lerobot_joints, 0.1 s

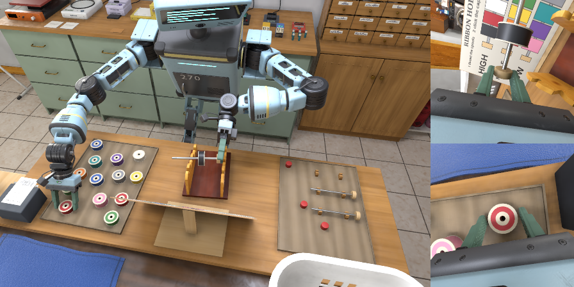R joints 105 34 -82 44 -102 52 7, 762 -385 29, 50 4 -86, 8 -100 0, 62. L joints 123 45 -100 128 -159 80 9, 582 168 206, 92 -1 -40, -40 -8 -91, 30. Torso joints 386. Base. Camera 1209 262 955, -67 -12 -73, -17 98 0
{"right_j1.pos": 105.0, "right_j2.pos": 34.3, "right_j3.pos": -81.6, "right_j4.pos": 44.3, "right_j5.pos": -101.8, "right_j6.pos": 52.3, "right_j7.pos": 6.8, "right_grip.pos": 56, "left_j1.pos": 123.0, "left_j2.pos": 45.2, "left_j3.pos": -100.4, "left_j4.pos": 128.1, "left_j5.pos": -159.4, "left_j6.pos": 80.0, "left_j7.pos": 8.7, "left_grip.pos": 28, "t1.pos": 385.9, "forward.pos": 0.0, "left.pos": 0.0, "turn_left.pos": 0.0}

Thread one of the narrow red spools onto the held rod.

{"right_j1.pos": 105.0, "right_j2.pos": 34.3, "right_j3.pos": -81.6, "right_j4.pos": 44.4, "right_j5.pos": -101.9, "right_j6.pos": 52.3, "right_j7.pos": 6.8, "right_grip.pos": 20, "left_j1.pos": 122.9, "left_j2.pos": 45.2, "left_j3.pos": -100.4, "left_j4.pos": 128.2, "left_j5.pos": -159.4, "left_j6.pos": 80.0, "left_j7.pos": 8.8, "left_grip.pos": 0, "t1.pos": 385.9, "forward.pos": 0.0, "left.pos": 0.0, "turn_left.pos": 0.0}
